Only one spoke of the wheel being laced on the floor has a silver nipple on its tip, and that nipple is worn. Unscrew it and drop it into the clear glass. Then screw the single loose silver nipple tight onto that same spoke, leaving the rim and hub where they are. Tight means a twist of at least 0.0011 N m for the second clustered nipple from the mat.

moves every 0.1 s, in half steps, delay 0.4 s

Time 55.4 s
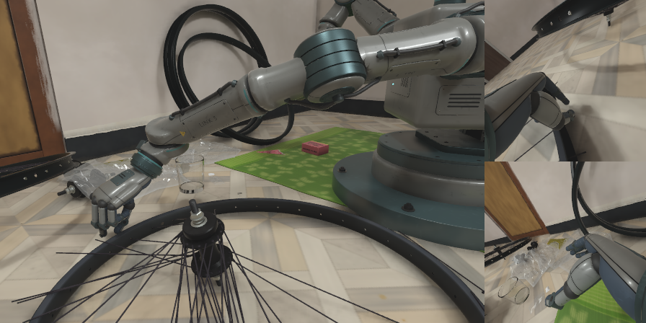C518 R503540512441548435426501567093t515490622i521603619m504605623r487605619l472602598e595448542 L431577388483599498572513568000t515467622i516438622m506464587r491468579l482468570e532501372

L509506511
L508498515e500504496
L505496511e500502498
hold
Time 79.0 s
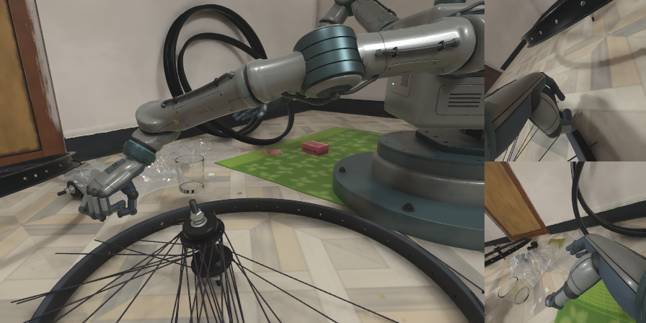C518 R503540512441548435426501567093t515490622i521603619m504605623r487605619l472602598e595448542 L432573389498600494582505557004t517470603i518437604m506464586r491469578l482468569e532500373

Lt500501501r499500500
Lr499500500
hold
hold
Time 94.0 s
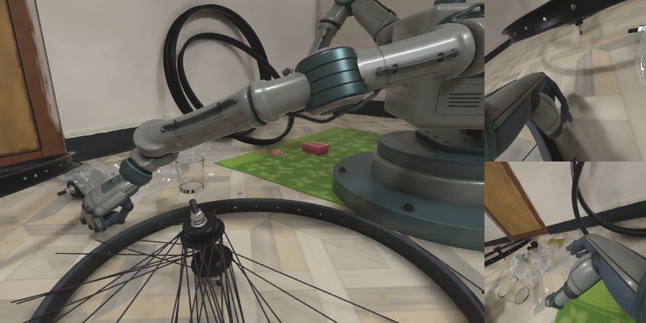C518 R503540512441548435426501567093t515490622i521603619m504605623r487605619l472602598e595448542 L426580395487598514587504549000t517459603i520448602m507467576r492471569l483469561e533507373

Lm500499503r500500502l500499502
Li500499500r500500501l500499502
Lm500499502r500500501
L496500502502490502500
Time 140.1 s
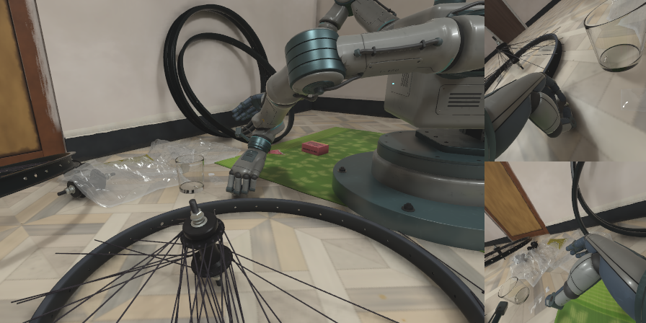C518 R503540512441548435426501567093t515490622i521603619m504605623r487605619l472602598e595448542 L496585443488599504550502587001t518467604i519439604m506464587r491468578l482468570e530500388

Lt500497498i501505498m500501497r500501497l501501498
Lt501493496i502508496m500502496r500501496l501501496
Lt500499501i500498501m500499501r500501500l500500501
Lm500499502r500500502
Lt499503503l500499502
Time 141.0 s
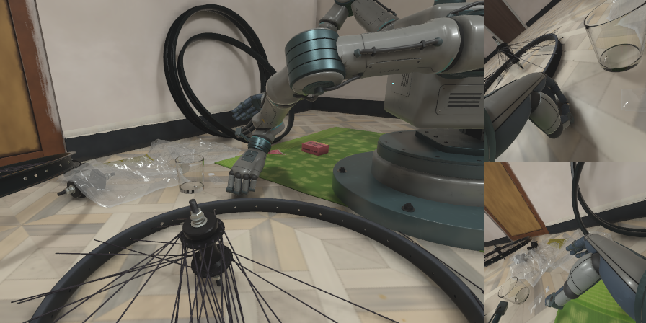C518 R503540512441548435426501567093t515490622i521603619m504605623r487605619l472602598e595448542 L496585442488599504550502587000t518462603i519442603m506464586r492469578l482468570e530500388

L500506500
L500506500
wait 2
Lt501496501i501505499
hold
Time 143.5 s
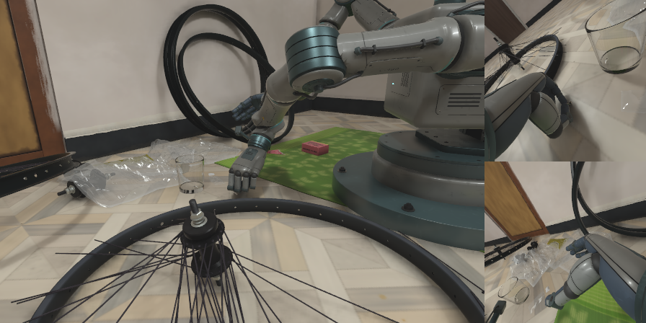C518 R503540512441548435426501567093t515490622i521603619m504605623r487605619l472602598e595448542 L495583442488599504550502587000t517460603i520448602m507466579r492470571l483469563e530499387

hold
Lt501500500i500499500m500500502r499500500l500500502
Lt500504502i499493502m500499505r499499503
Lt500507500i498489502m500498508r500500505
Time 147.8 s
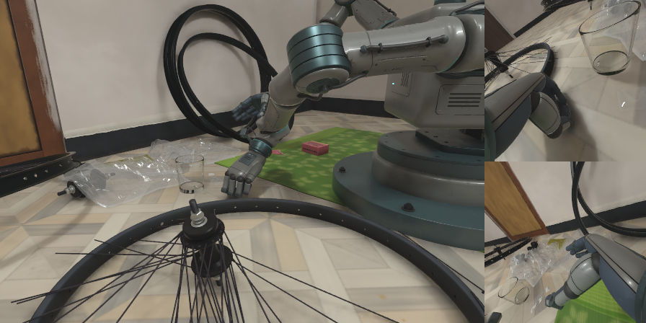C518 R503540512441548435426500567093t515490622i521603619m504605623r487605619l472602598e595448542 L492585442482598509562504578000t518464603i519446603m507464586r492469578l482468570e530499383

Lm500501496r500501496
Lr500501496l500500498
L500502498m500500498
L500500498r500500497
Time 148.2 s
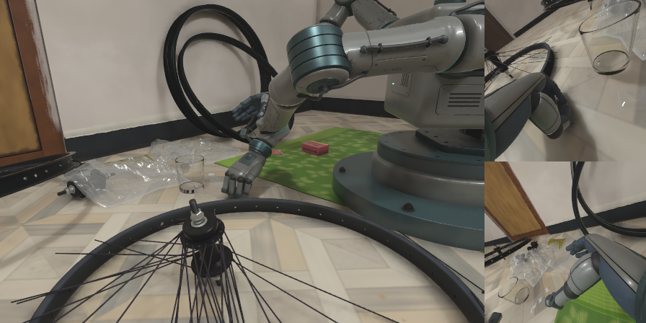C518 R503540512441548435426500567093t515490622i521603619m504605623r487605619l472602598e595448542 L492586442482598509562504578000t518461602i520447602m507465583r492470575l483469566e530499383

L500498498
L500494500
L500490500
L500488500
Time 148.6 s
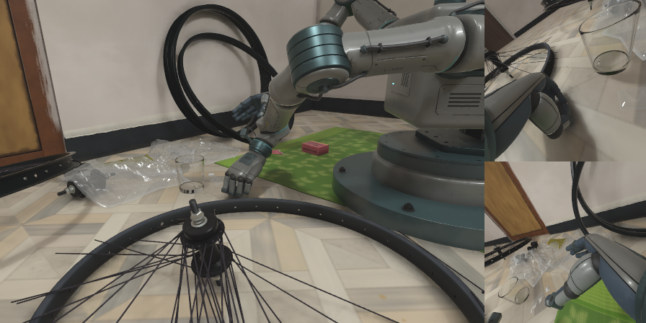C518 R503540512441548435426501567093t515490622i521603619m504605623r487605619l472602598e595448542 L492585441482598508562505578000t518461603i520447602m507466579r492471572l483469564e530499383

L500492500
Lt500497499
hold
hold
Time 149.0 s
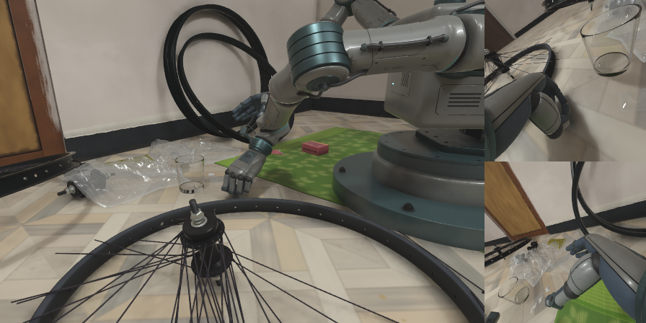C518 R503540512441548435426501567093t515490622i521603619m504605623r487605619l472602598e595448542 L492584441482598508562505578000t518461603i520447602m507466579r492470571l483469563e530498382

L494480497498500498500
L489458493496502498500
L476442485494504497500e502466480
L460440479492504497500e502470482
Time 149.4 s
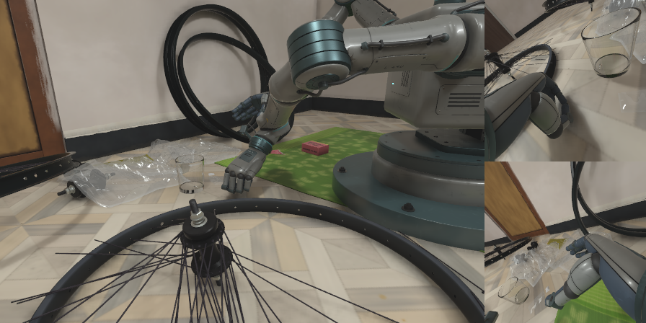C518 R503540512441548435426501567093t515490622i521603619m504605623r487605619l472602598e595448542 L492583441482598508562505578000t518461604i520447602m507466579r492470571l483469563e530497382

L441452473492504497500
L425470469492504497500
L419490467493504495500
L419494469494504497500
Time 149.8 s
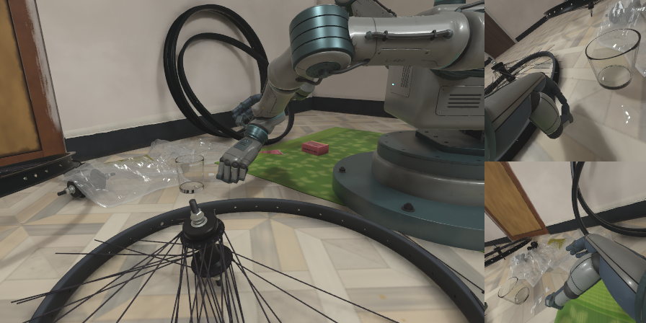C518 R503540512441548435426501567093t515490622i521603619m504605623r487605619l472602598e595448542 L489574439484599505564506577000t518461604i520447602m507466579r492470571l483469563e530492380

L421498467492504497500
L421500465492504497500
L422502461492504499500
L424504457492504499500
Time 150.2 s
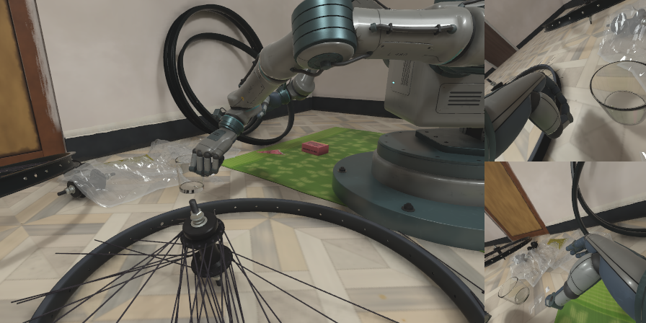C518 R503540512441548435426500567093t515490622i521603619m504605623r487605619l472602598e594448542 L473568432487599500566508574000t518461604i520447602m507466579r492470571l483469563e530489378

L427506449492504497500
L432506444494504497500
L436508442494504497500e501530508
L443510439492504499500
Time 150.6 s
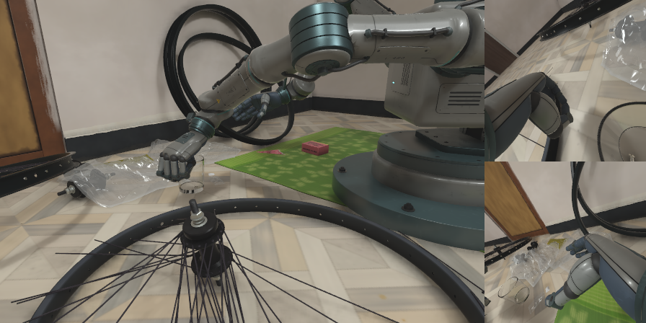C518 R503540512441548435426501567093t515490622i521603619m504605623r487605619l472602598e594448542 L455568424490599494569511572000t518461604i520447602m507466579r492470571l483469563e530491381

L445514433492504499500
L453518434492504497500
L469536434492504497500
L488550444492504499500
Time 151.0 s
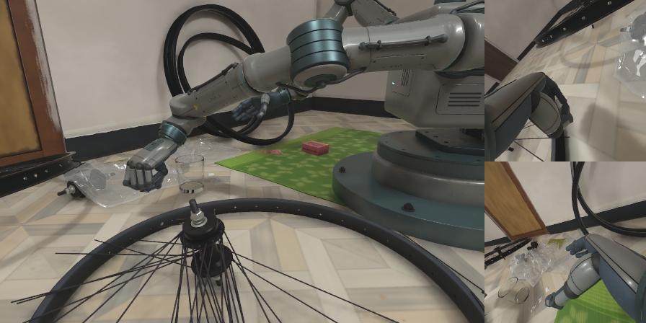C518 R503540512441548435426501567093t515490622i521603619m504605623r487605619l472602598e594448542 L441570411493599490571513569000t518461604i520447602m507466579r492470571l483469563e530497384

L500552464494504499500
L504544484496502500500
L503526494
hold
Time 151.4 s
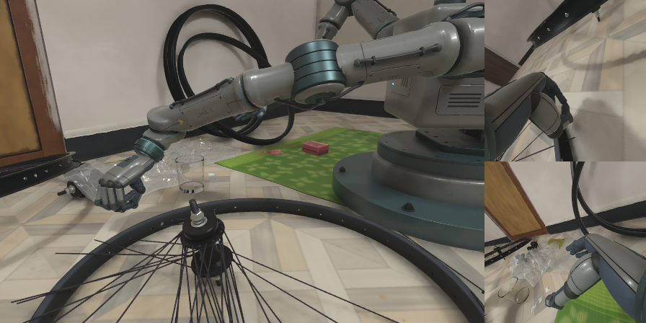C518 R503540512441548435426501567093t515490622i521603619m504605623r487605619l472602598e595448542 L432576396495599484573515566000t518461604i520447602m507466579r492470571l483469563e530504388

hold
hold
L497502494
L495504487
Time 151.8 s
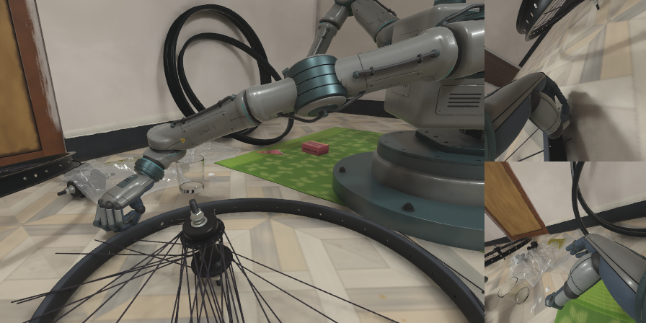C518 R503540512441548435426501567093t515490622i521603619m504605623r487605619l472602598e595448542 L433583392495598481574516565000t518461604i520447602m507466579r492470571l483469563e532510389

L495506487
L495504487
hold
L500502496
L502502498
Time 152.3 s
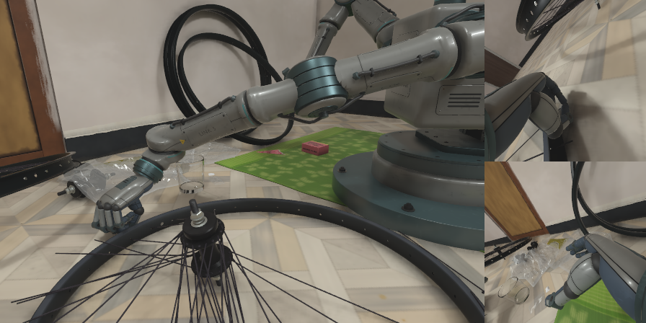C518 R503540512441548435426501567093t515490622i521603619m504605623r487605619l472602598e595448542 L432584391495598481574516565000t518461604i520447602m507466579r492470571l483469563e532510389

L502500498
hold
L502500498
hold
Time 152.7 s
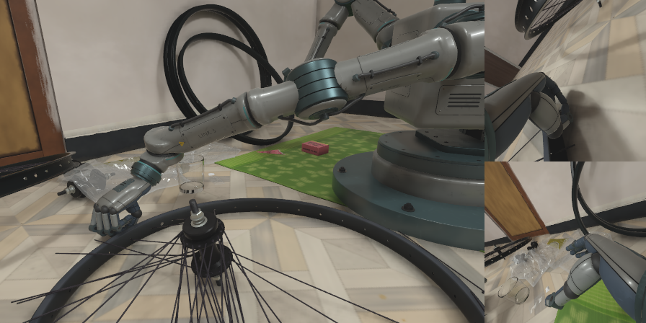C518 R503540512441548435426501567093t515490622i521603619m504605623r487605619l472602598e595448542 L432584390495598481574516565000t518461604i520447602m507466579r492470571l483469563e532511389

hold
hold
hold
L500498498
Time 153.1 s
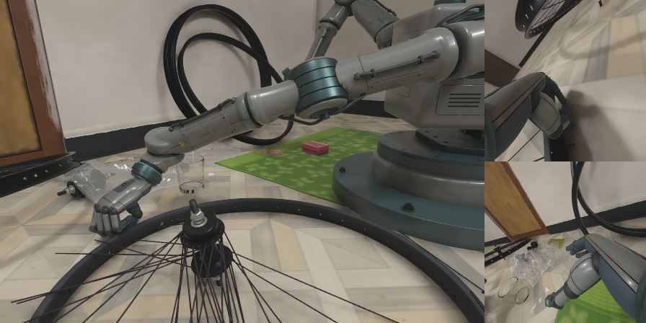C518 R503540512441548435426501567093t515490622i521603619m504605623r487605619l472602598e595448542 L432584389495598481574516565000t518461604i520447602m507466579r492470571l483469563e532511388

hold
hold
hold
L498500502
L498502504
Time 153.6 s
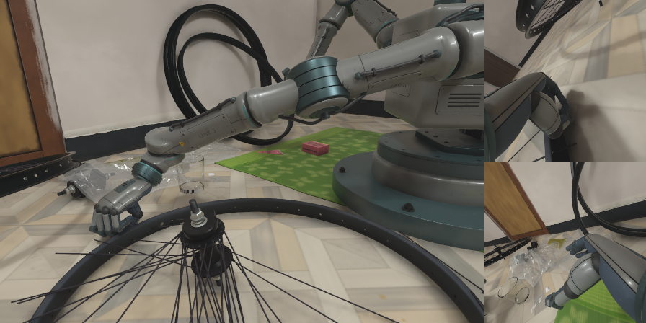C518 R503540512441548435426501567093t515490622i521603619m504605623r487605619l472602598e595448542 L432584389495598481574516565000t518461604i520447602m507466579r492470571l483469563e532510387

L498502504
hold
L500500500
L502500498
hold
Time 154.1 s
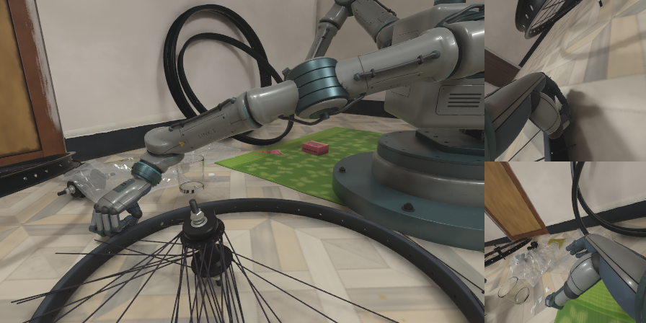C518 R503540512441548435426501567093t515490622i521603619m504605623r487605619l472602598e595448542 L432584389495598481574516565000t518461604i520447602m507466579r492470571l483469563e532511388

hold
L502500498
hold
hold
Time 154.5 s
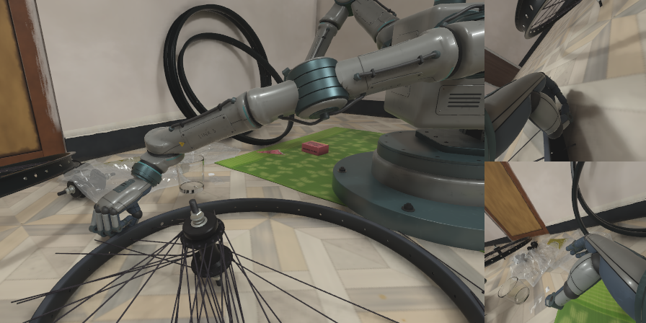C518 R503540512441548435426501567093t515490622i521603619m504605623r487605619l472602598e595448542 L432584389495598481574516565000t518461604i520447602m507466579r492470571l483469563e532511388

hold
L502500500
hold
hold
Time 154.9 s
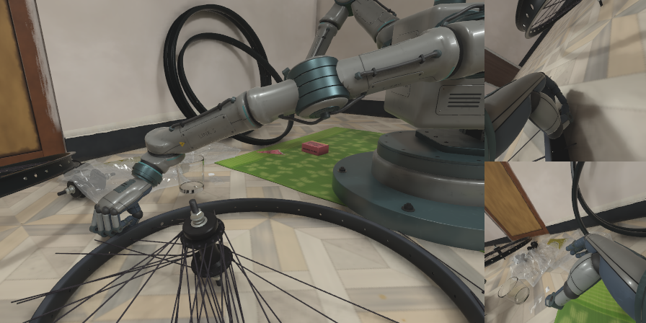C518 R503540512441548435426501567093t515490622i521603619m504605623r487605619l472602598e595448542 L432584389495598481574516565000t518461604i520447602m507466579r492470571l483469563e532510387

L500500498
hold
L502500498
hold
hold
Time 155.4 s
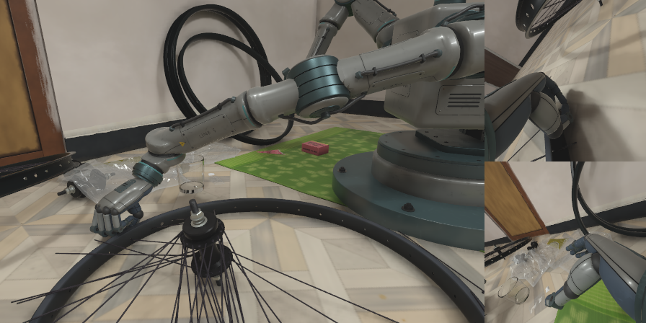C518 R503540512441548435426501567093t515490622i521603619m504605623r487605619l472602598e595448542 L433584389495598481574516565000t518461604i520447602m507466579r492470571l483469563e532510387

hold
hold
L502500498
hold
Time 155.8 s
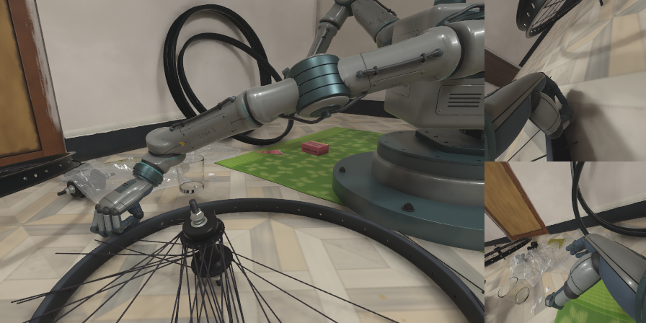C518 R503540512441548435426501567093t515490622i521603619m504605623r487605619l472602598e595448542 L433584389495598481574516565000t518461604i520447602m507466579r492470571l483469563e532510386

hold
hold
L500500498
hold
hold
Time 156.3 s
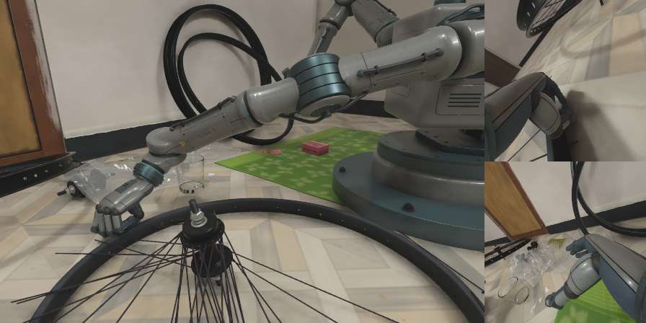C518 R503540512441548435426501567093t515490622i521603619m504605623r487605619l472602598e595448542 L433584388495598481574516565000t518460604i520447602m507466579r492470571l483469563e531509385

hold
hold
L502500498
hold
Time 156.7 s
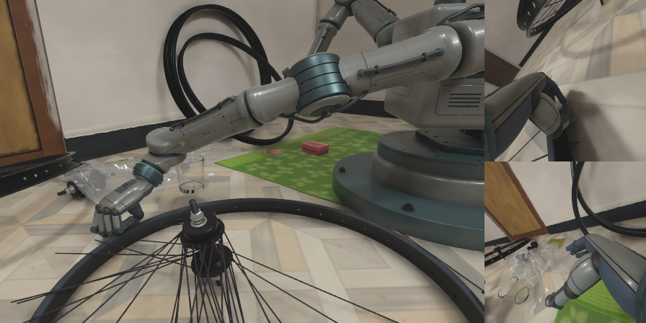C518 R503540512441548435426501567093t515490622i521603619m504605623r487605619l472602598e595448542 L433584388495598481574516565000t518461604i520447602m507466579r492470571l483469563e531509385

hold
hold
hold
L502500498
hold
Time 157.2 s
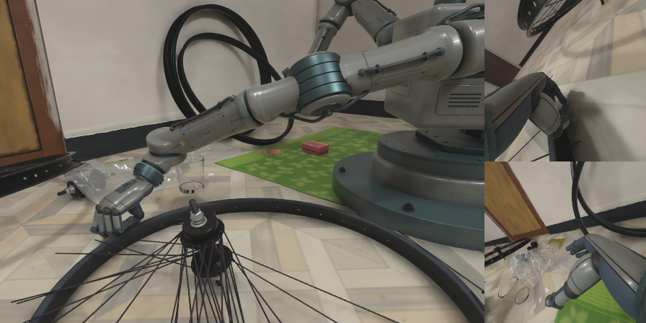C518 R503540512441548435426501567093t515490622i521603619m504605623r487605619l472602598e595448542 L434584388495598481574516565000t518461604i520447602m507466579r492470571l483469563e531509384

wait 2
L500500500t500499499r500500499
L500498500t499500500i500501500r500500501
Lt500503501i500498501r499500500
L500496500t500504500i499496501r500500499
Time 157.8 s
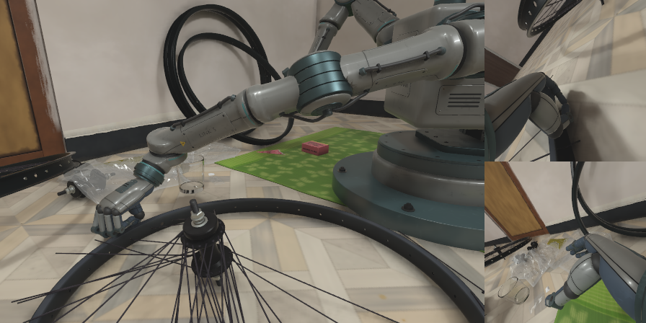C518 R503540512441548435426501567093t515490622i521603619m504605623r487605619l472602598e595448542 L434584388495598481574516565000t518461604i520447602m507466579r492470571l483469563e531509384

L500496500t500508500i498490502m500500502r500500501l500500502
L500494500t500505501m500499504r500499503
L500490500t500503500i499494501m500499505l500499502
L500486500m500499504r500499503l500499502
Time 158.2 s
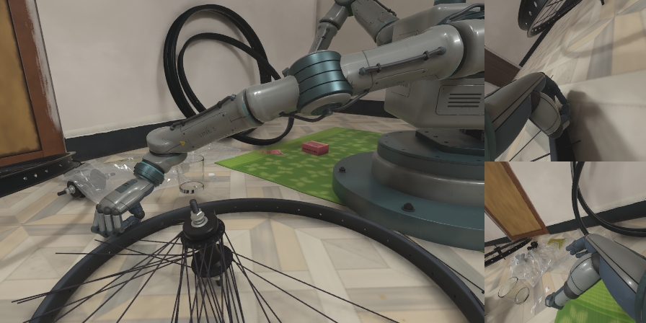C518 R503540512441548435426501567093t515490622i521603619m504605623r487605619l472602598e595448542 L434584388495598481574516565000t518461604i520447603m507466579r492470572l483469564e531508383

L500490500m499499503r500499503l500499502
Lm499499503l500499502
Lr499499502l500499504
hold
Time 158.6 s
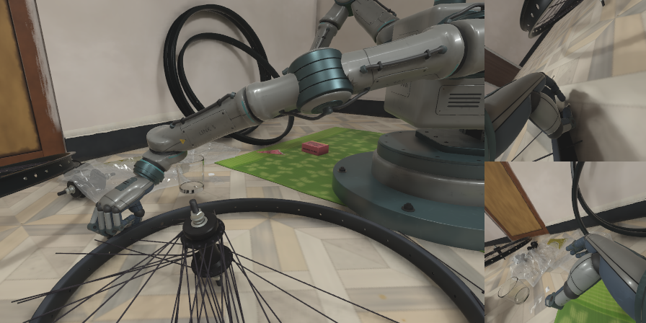C518 R503540512441548435426501567093t515490622i521603619m504605623r487605619l472602598e595448542 L434582388495598481574516565001t518468605i518437605m507465582r492470574l482469565e531507382

L500498500502500500500r500500501l500500502
L498482502512496501500l500500501
L498464502522490501500l500500501
L498456500528488501500
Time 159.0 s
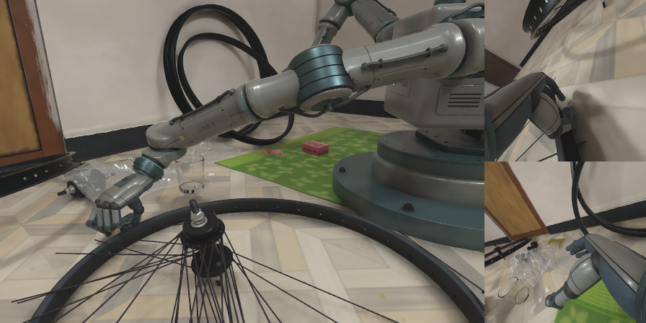C518 R503540512441548435426501567093t515490622i521603619m504605623r487605619l472602598e595448542 L434581388495598481574516565002t518468604i518436605m506464586r491469577l482468569e531506382

L498458502530488501500
L498458502528488503500
L498458502526488503500
L500476502516492500500
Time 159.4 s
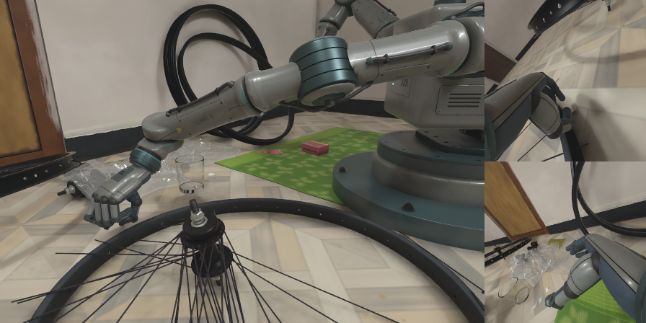C518 R503540512441548435426501567093t515490622i521603619m504605623r487605619l472602598e595448542 L434576389495600492571509570002t518468604i518436605m506464586r492469578l482468570e531503378

L500492502
L500500500502500500500
hold
hold
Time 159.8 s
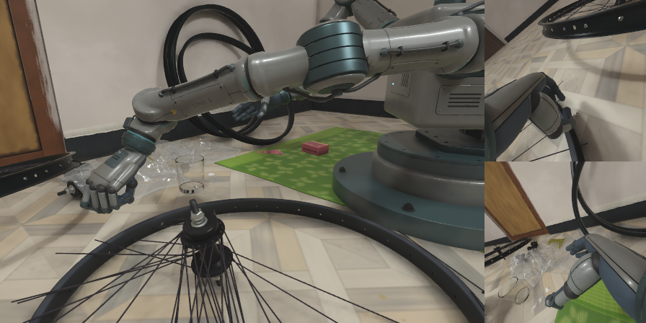C518 R503540512441548435426501567093t515490622i521603619m504605623r487605619l472602598e595448542 L433567389493599511565496576002t518468604i518436605m506464586r492469578l482468570e532498371

hold
hold
Lt500501501i500499502
Lt500508508i498490510
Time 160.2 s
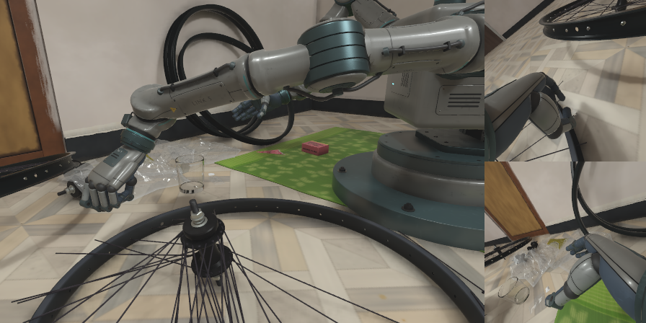C518 R503540512441548435426501567093t515490622i521603619m504605623r487605619l472602598e595448542 L433567390493599513564495576002t518468604i518436605m506464586r492469578l482468570e532498370

Lt501519514i497476515
Lt499532517i498468512
Lt498533511i499473505
Lt499523504
Lt499513499i500492498
Lt499505499
Lt498502499
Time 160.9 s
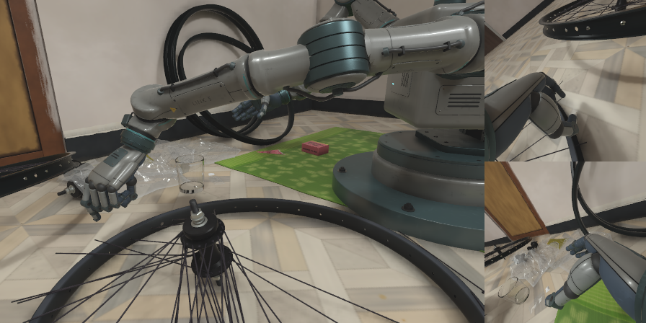C518 R503540512441548435426501567093t515490622i521603619m504605623r487605619l472602598e595448542 L433567390493599513564495576031t519485618i515414620m506464587r492469578l482468570e532498370

Lt498488500i500511503
Lt499487500i500511503
Lt500487500i500511503
Lt500488500i500511502
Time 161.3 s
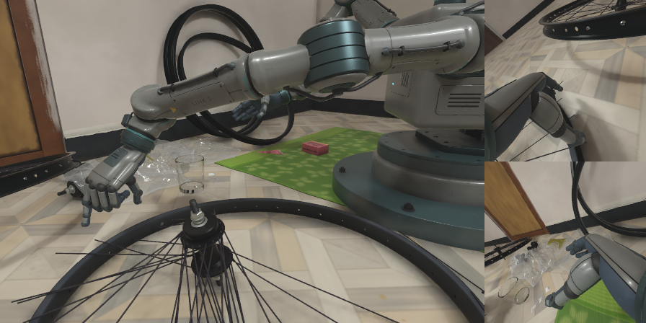C518 R503540512441548435426501567093t515490622i521603619m504605623r487605619l472602598e595448542 L433567390493599513564495576063t517509622i515398619m506464587r492469578l482468570e532498370

Lt500489500i500510501
Lt500491500i500511501
Lt500494500i500512500
Lt500496500i500514500
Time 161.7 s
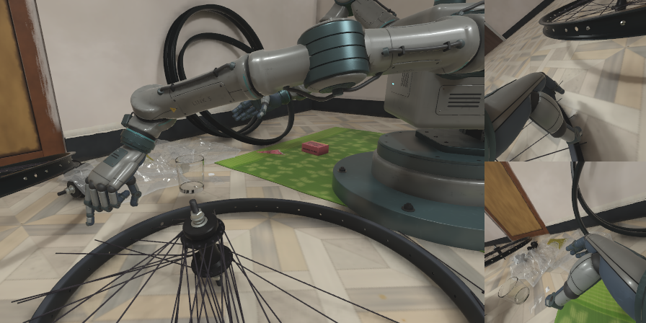C518 R503540512441548435426501567093t515490622i521603619m504605623r487605619l472602598e595448542 L433567390493599513564495576047t515498622i515408622m506464587r492469578l482468570e532498370

Lt500496500i500512500
Lt500494500i500511500
Lt500493500i500505500
Lt500492500i500505499
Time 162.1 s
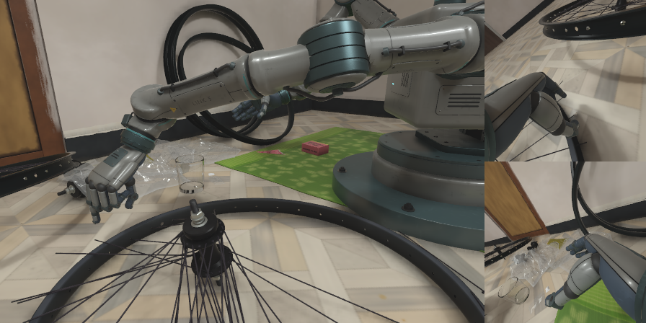C518 R503540512441548435426501567093t515490622i521603619m504605623r487605619l472602598e595448542 L433567390493599513564495576029t515486622i515421623m506464587r492469578l482468570e532498370

Lt500490500i500504500
Lt500489500
Lt501494498i501505499m500500499r500500499l501500500
Lt500496500i500501500m500499500l500500501
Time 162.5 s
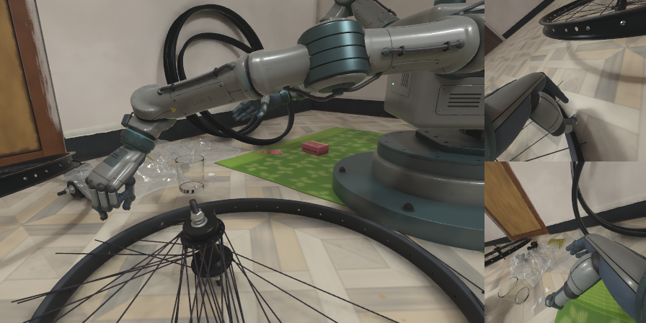C518 R503540512441548435426501567093t515490622i521603619m504605623r487605619l472602598e595448542 L433567390493599513564495576016t515480622i516434623m506464587r492469578l482468570e532498370

Lt500492497i501508498m500500499l501500500
Lt502482493i503517494m501501496r500501496l501501497
Lt500498500i500502500m500500501r500500499l500500501
Lt499505503i498492502r500500501
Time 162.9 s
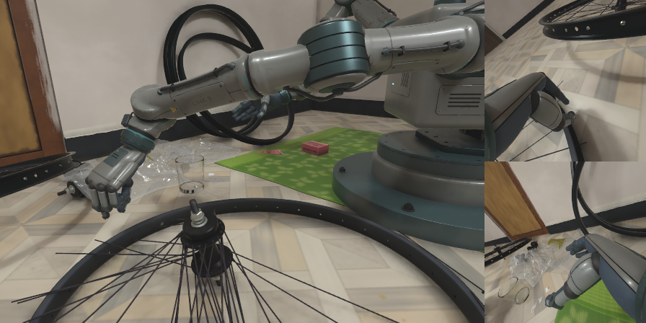C518 R503540512441548435426501567093t515490622i521603619m504605623r487605619l472602598e595448542 L433567390493599513564495576002t515469622i516439622m506464586r492469578l482468570e532498370

Li498490502
Li499494501
hold
Lr500500499
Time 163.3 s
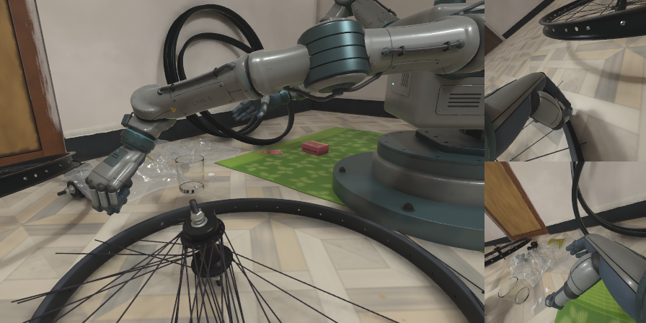C518 R503540512441548435426501567093t515490622i521603619m504605623r487605619l472602598e595448542 L433567390493599513564495576000t516460619i517448620m506464584r492469576l482468568e532498370

hold
L502510498
L505530494
L505542493e502528498
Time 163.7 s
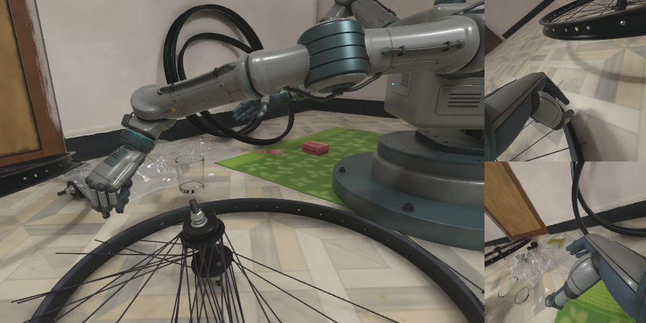C518 R503540512441548435426501567093t515490622i521603619m504605623r487605619l472602598e595448542 L433567390493599513564495576000t515466622i516439622m506464587r492469579l482468571e532498370

L502542496
L502538498
L500530500
L500526500
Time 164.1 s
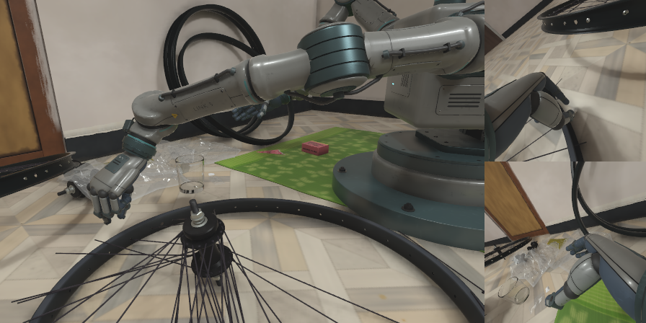C518 R503540512441548435426501567093t515490622i521603619m504605623r487605619l472602598e595448542 L434571389493599513564495576001t515467622i516438622m506464587r492469578l482468571e532499370

L500520500
L500514500
hold
hold
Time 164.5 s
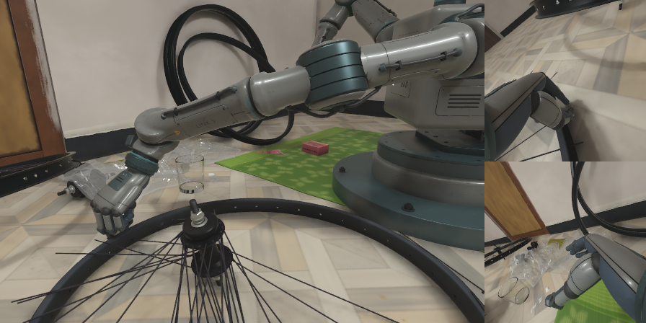C518 R503540512441548435426501567093t515490622i521603619m504605623r487605619l472602598e595448542 L434579388493599513564495576001t515467622i516438622m506464587r492469578l482468571e533504371

hold
hold
Lt501500499
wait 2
Lt501499500
L504500504t502488497i501505499m500501498r500501498l501500499
L506486517t503476490i503518494m501502496r500501496l501501497
L507478523t504468483i505529488m501502496l502501496
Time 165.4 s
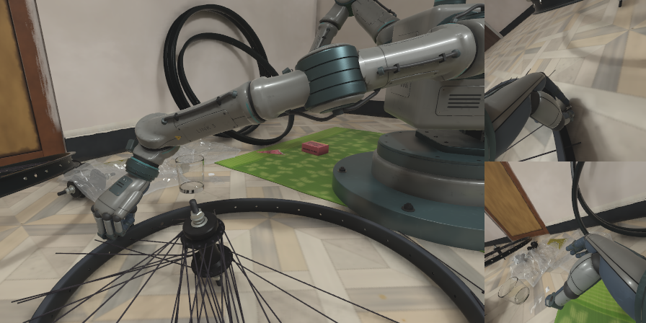C518 R503540512441548435426501567093t515490622i521603619m504605623r487605619l472602598e595448542 L434581389493599513564495576001t515467621i516438622m506464587r492469578l482468571e533506372

L508488519t503479489i504522491m500502496r500501496l502501496
L506506505t502481489m500502496r500501496l502500496
L500510496t498512504i498489502m500501500r500500499l501500499
L495506491i499492502m500499502r499499503l499498505
